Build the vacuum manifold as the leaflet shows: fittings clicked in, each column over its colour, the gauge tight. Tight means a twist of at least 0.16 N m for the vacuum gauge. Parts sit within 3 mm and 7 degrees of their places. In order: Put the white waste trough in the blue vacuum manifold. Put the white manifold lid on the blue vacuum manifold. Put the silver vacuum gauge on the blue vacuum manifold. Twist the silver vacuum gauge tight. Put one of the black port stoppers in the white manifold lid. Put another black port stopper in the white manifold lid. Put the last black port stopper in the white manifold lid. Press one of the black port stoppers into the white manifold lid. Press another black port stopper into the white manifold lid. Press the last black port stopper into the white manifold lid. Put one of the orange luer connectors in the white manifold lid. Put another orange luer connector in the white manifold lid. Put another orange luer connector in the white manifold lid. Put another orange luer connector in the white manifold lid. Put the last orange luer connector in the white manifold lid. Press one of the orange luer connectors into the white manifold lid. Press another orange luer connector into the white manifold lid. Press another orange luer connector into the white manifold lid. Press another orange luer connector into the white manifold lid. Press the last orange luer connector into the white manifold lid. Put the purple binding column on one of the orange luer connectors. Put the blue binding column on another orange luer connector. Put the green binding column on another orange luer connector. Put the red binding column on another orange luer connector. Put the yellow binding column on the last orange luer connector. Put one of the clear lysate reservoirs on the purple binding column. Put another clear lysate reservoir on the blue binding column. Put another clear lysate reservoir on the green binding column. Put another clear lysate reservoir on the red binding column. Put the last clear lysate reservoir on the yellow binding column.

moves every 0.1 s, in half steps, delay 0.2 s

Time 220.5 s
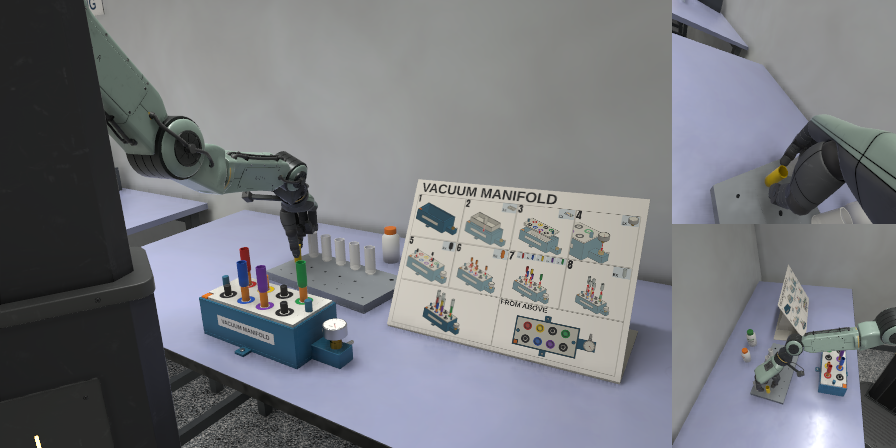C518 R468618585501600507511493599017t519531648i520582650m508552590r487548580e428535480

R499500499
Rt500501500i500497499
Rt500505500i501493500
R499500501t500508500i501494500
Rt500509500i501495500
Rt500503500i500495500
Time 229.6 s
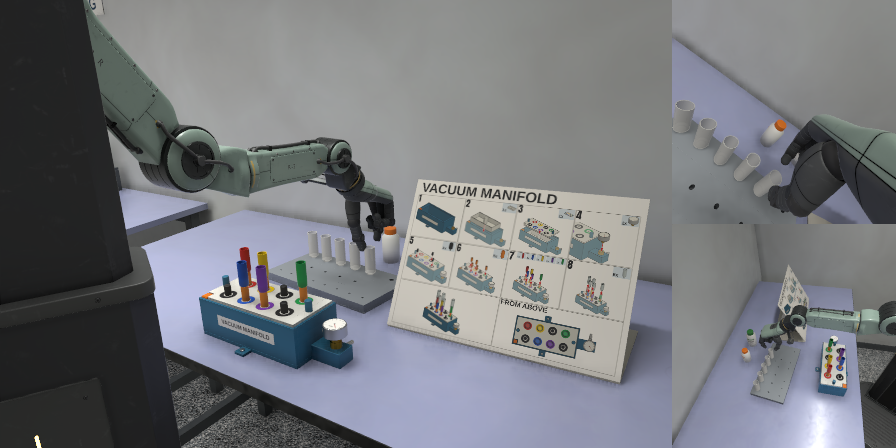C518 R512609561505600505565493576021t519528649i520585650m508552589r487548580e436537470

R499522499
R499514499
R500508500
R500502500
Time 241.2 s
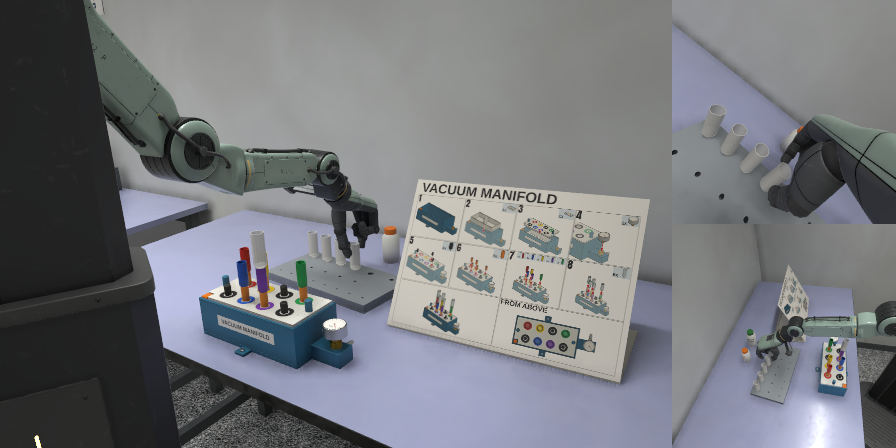C518 R503615569504600505559493580022t519528648i520585650m508553589r487549580e435535475

Rt500503500i500497500
Rt500506500i500494500
R499500501t500509500i501491500
Rt500501500i500498500
Rt501506498i501493498m500500498r500500498
Rt500500501i500498500m499500500r500500501
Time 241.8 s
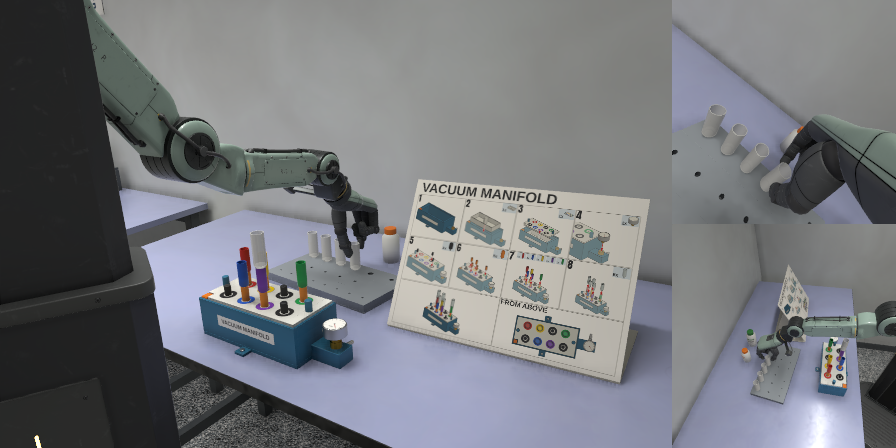C518 R503615569504600505559493580011t520535648i521578650m508553589r487549580e435535475

Rt500502501i500497501m500500501r500500501
Rt500502499i500498499m500499500r500500501
Rt501510497i501491497m500500496r500500496
Rt501515495i502486495
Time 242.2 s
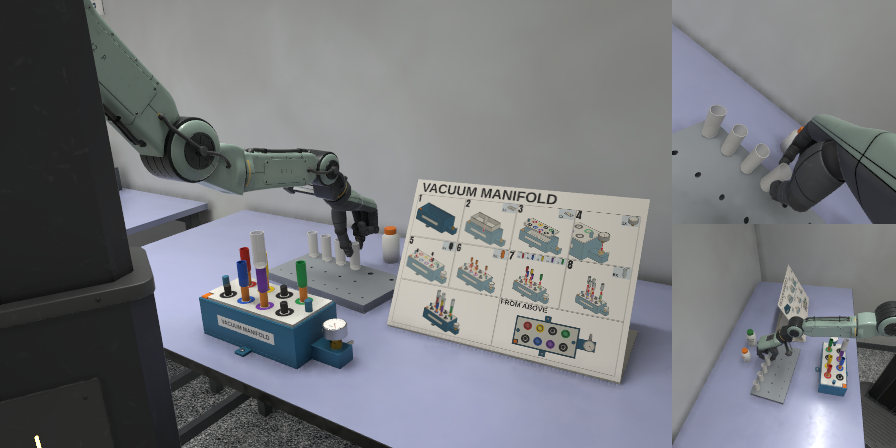C518 R503615569504600505559493580010t520535649i521576650m508553589r487549580e435535475

Rm500500496
Rt501516496i502485496m500500496r500500497
Rt501515496m500500496r500500497
Rm500500496r500500497
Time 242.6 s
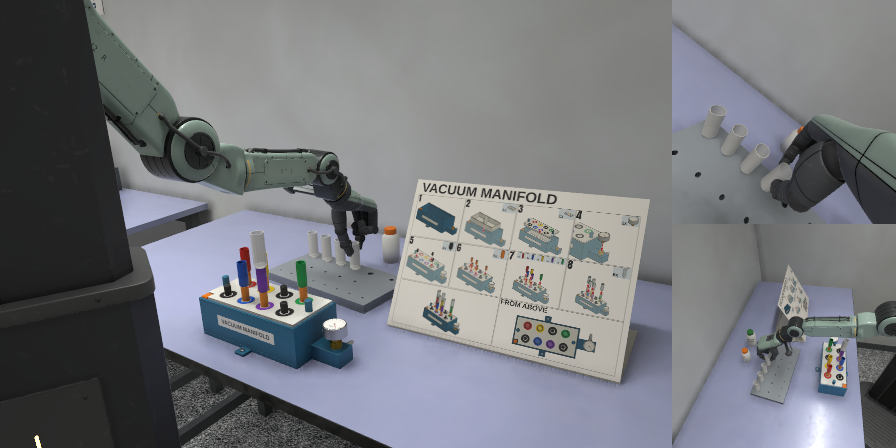C518 R503615569504600505559493580008t520537648i521575649m508553585r487549576e435535475

Rm500500496r500501497
R500488500
R500470500m500500497r500501497
R497452494
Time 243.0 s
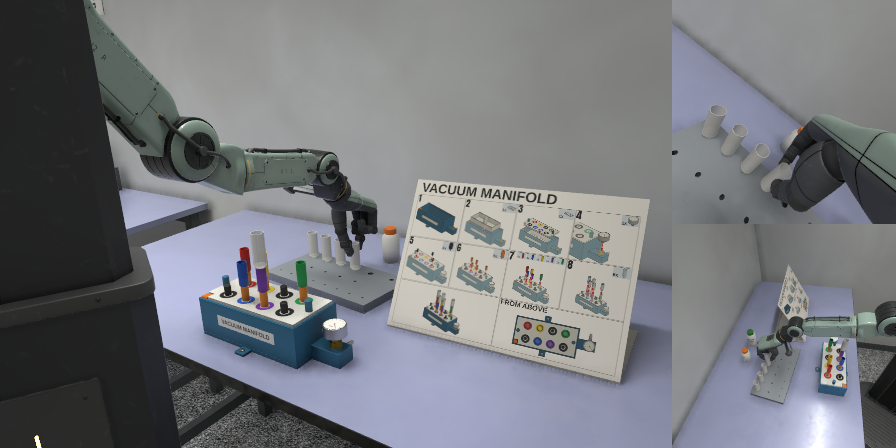C518 R503615569504600505559493580008t520537648i521575650m508553580r487549572e435535475

R490440485500498500500m500501498r500501497
R481436477500496500500
R471440464500490500500
R463446452499486501500m500500499r500501499
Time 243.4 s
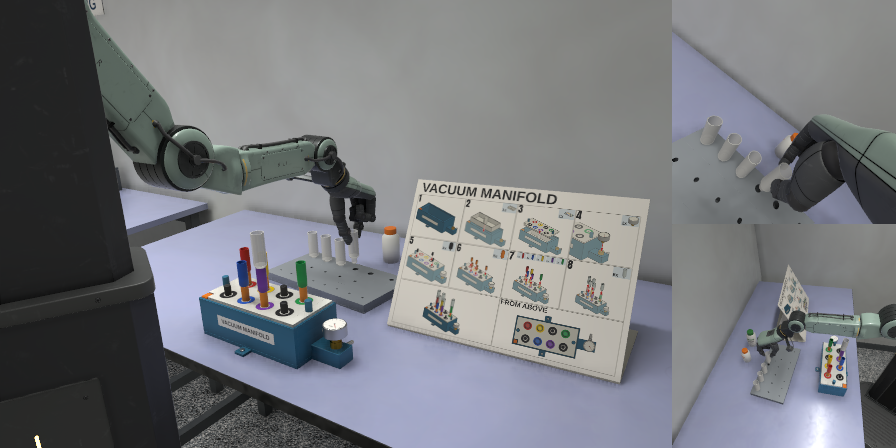C518 R501603567504600506558493581008t520537648i521575650m508554577r487550568e431540469

R454450440499484501500
R449450432499484501500
R444456425499482501500
R441458422499482501500
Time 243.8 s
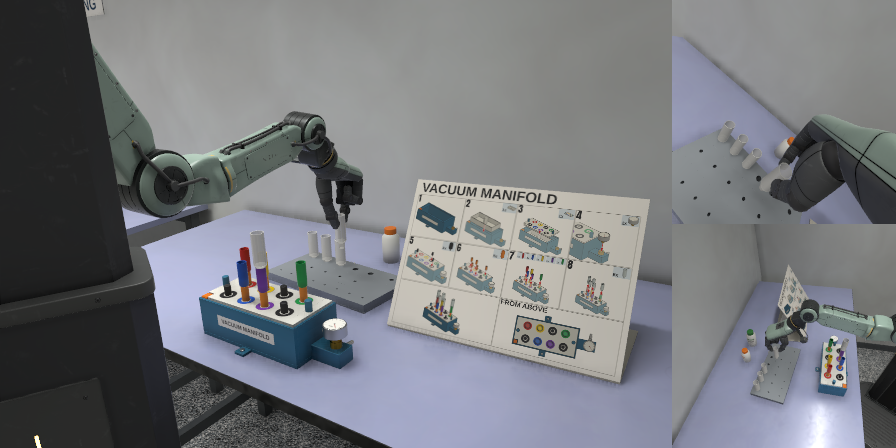C518 R493591556504600506550493586008t520537648i521575650m508554576r487551567e423548457

R441462422499482501500
R441464422499482501500
R440466421497482503500
R440466421497480503500
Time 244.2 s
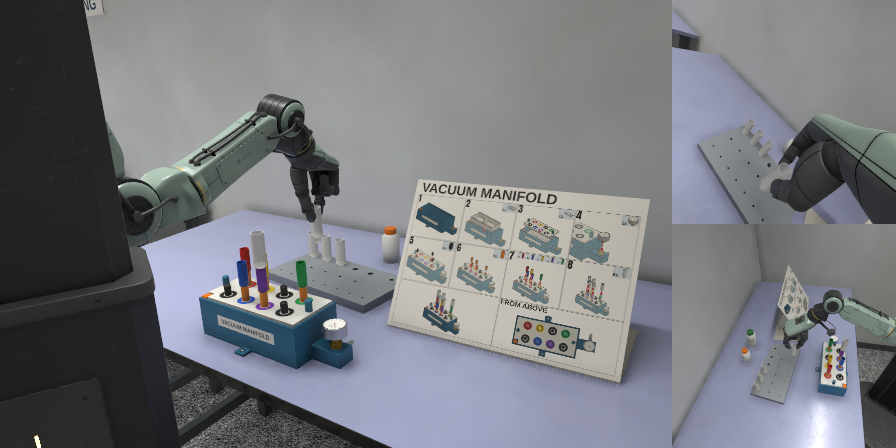C518 R481583541504600507540492592008t520537648i521575650m508554575r487552567e416552447

R440466421499480501500
R440468421499482501500
R440472424497482503500
R443476427497482503500
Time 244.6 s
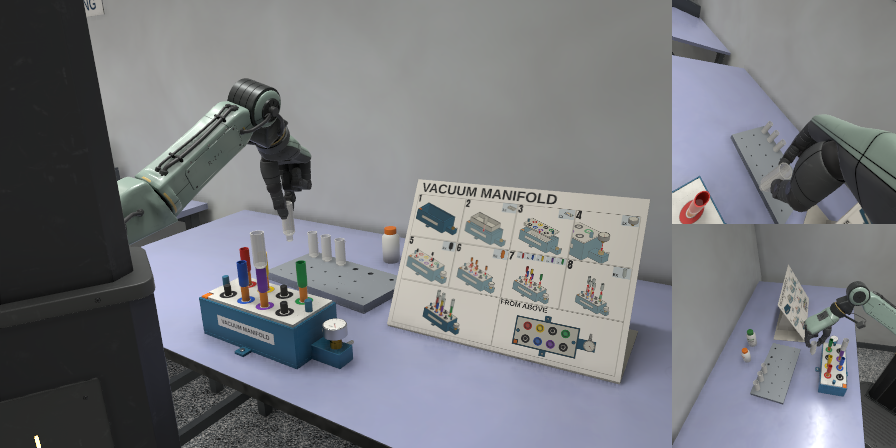C518 R468575524503600507526492596008t520537648i521575650m508554575r487552567e406555435

R450482434499486501500
R456490442499488501500
R465502453497490503500
R475512465497494503500
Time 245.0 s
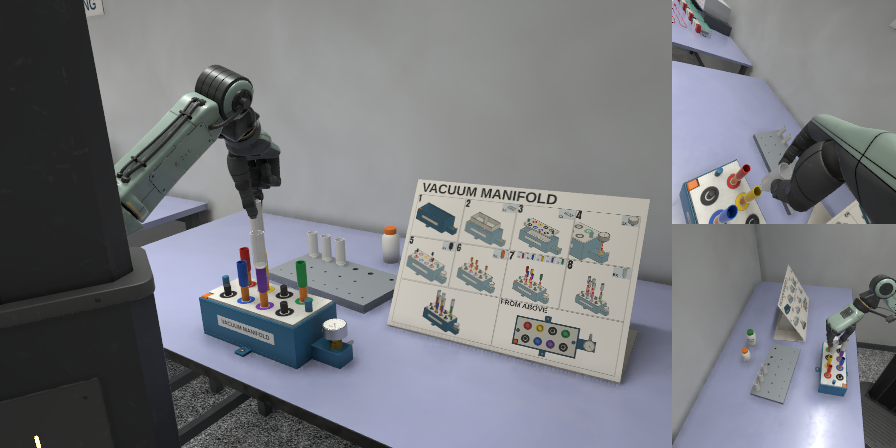C518 R454569506502600507513492599008t520537648i521575650m508554575r487552567e394556424

R485518481
R496518493
R500512500
hold
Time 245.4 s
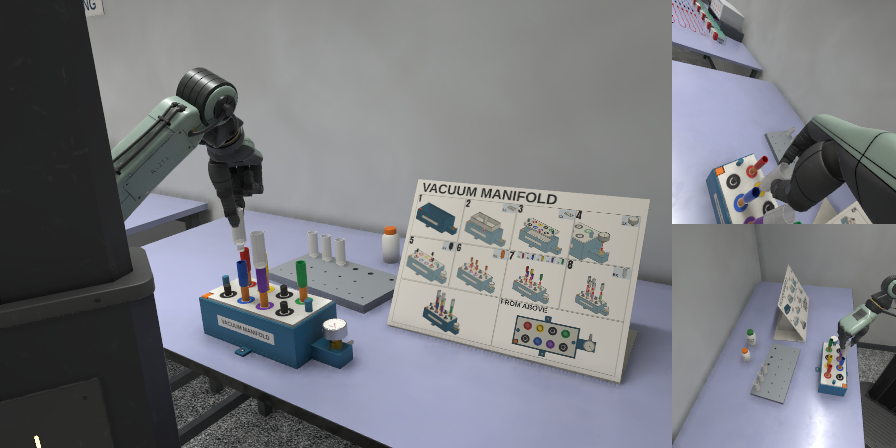C518 R449571500501600507509493599008t520537648i521575650m508554575r487552567e389556420

hold
hold
R500508497
R501514496503500500500
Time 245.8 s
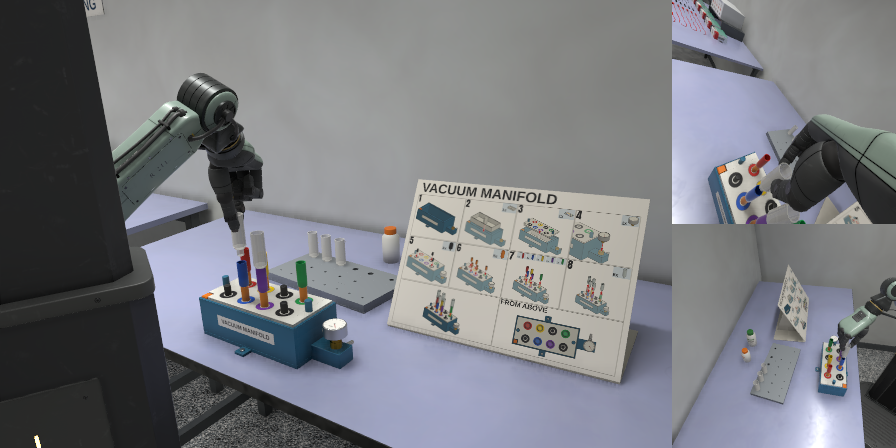C518 R449572500501600506510494599008t520537648i521575650m508554575r487552567e389556420

R500514497
R500510500
R500508500
R500510500
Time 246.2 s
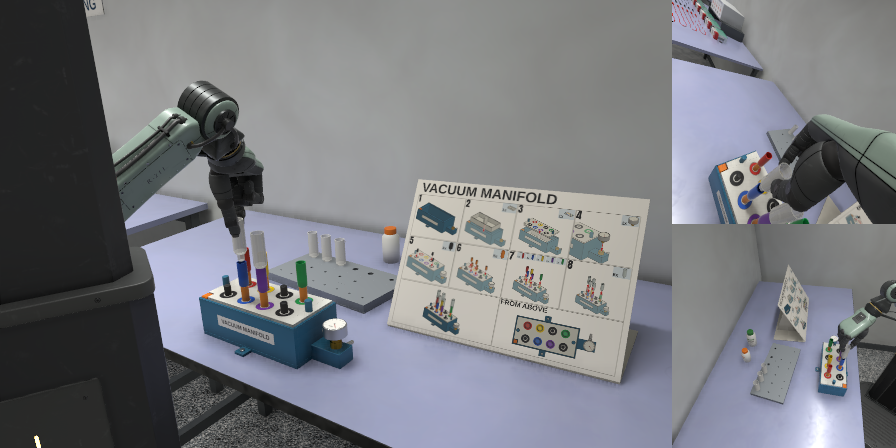C518 R449575499501600508510492599008t520537648i521575650m508554575r487552567e387556419

R500510500
R500510500
R500510500
R500510500
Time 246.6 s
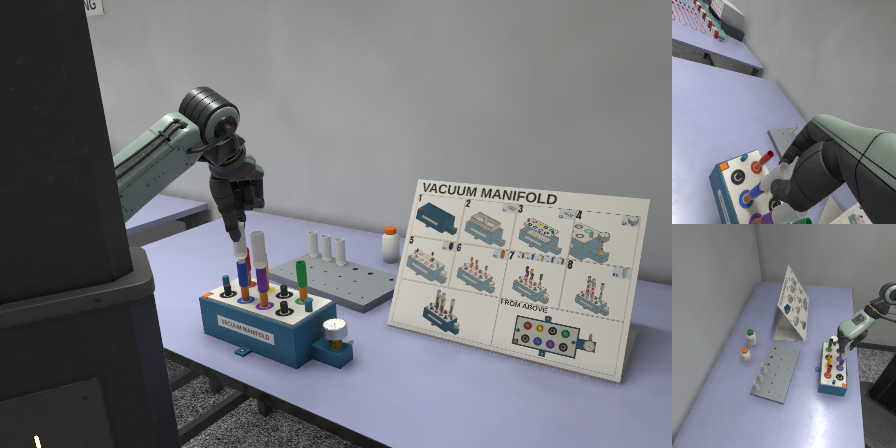C518 R449577499501600507510492599008t520537648i521575650m508554575r487552567e386555419

R500508500
R500506500
hold
hold
